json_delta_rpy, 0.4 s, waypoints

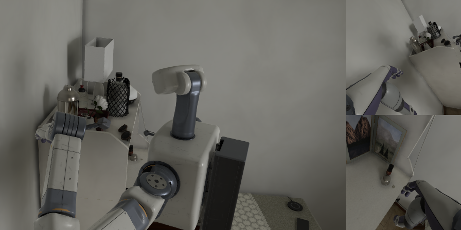R 356 -699 78, 13 8 -99, 48 -88 -1, 60, tips 15 9 124, 24 84 126, 6 85 125, -10 40 66, -22 39 60. L 359 198 533, 20 -25 -95, -73 60 -32, 96, tips 15 12 123, 21 -106 124, 4 -106 125, -13 -107 122, -28 -104 102. Base. Camera -154 961 1039, 23 -90 -37, -95 -28 11

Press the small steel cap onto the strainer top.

{"right": {"position": {"x": 62.2, "y": -20.2, "z": -23.5}, "rotation": {"roll": -0.2, "pitch": -0.1, "yaw": -16.6}, "thumb": {"thumb_x": 0.1, "thumb_y": -0.3, "thumb_z": 0.0}, "index": {"index_x": 0.0, "index_y": 0.3, "index_z": -0.1}, "middle": {"middle_x": 0.0, "middle_y": 0.2, "middle_z": 0.0}, "little": {"little_x": 0.2, "little_y": 0.0, "little_z": 0.1}}, "left": {"position": {"x": 0.6, "y": 0.3, "z": -0.2}}, "base": {"forward": 0.1, "left": 0.0, "turn_left": 0.0}}
